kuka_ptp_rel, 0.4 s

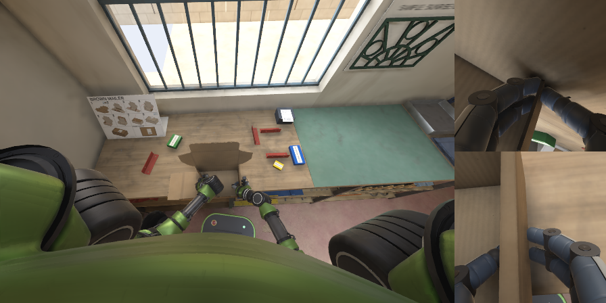R joints -26 -25 95 54 -37 57, 371 -44 24, 61 11 -78, 18 -98 0, 8, tips 0 -21 144, 12 4 146, -12 4 145. L joints -31 -18 94 -35 -94 -1, 375 190 24, 59 19 -79, -59 76 -27, 0, tips 0 18 143, 12 4 143, -12 3 145. Torso joints 762. Base. Camera 91 5 949, 47 6 -88, 12 -99 0

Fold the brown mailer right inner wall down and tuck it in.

R: PTP_REL {A1 0.00, A2 -0.05, A3 0.04, A4 0.03, A5 0.02, A6 -0.04}
R: GRIP(0.0)
L: PTP_REL {A1 -0.06, A2 -0.19, A3 0.41, A4 0.00, A5 -0.22, A6 -0.07}
L: GRIP(1.5)
L: SET_thumb({thumb_x 0.0, thumb_y 9.3, thumb_z 2.3})
L: SET_index({index_x 0.0, index_y -7.8, index_z 2.3})
L: SET_middle({middle_x 0.0, middle_y -9.2, middle_z 4.0})
